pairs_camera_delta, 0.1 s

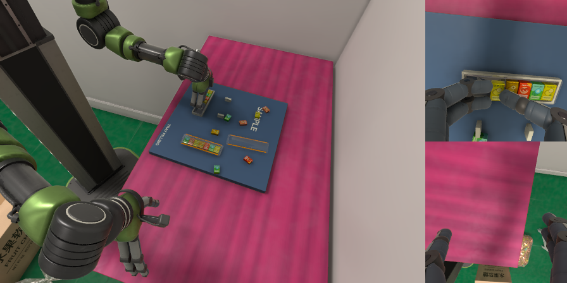R -146 207 542, 13 61 79, -8 80 -60, 126, tips 0 -75 146, 12 74 147, -12 74 147. L -42 -147 931, -4 57 82, 35 -76 55, 9, tips 0 13 128, 12 -13 130, -12 -13 130. Base. Camera 716, 4 -57 -82

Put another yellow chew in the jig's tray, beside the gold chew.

R: position x=+0 y=+0 z=+0 | L: position x=+0 y=+1 z=+4 rotation rx=+0.0 ry=+0.0 rz=+0.0 grip=-9 thumb thumb_x=+0 thumb_y=-4 thumb_z=-2 index index_x=+0 index_y=+4 index_z=-2 middle middle_x=+0 middle_y=+4 middle_z=-2 | base forward=+0 left=+0 turn_left=+0.0
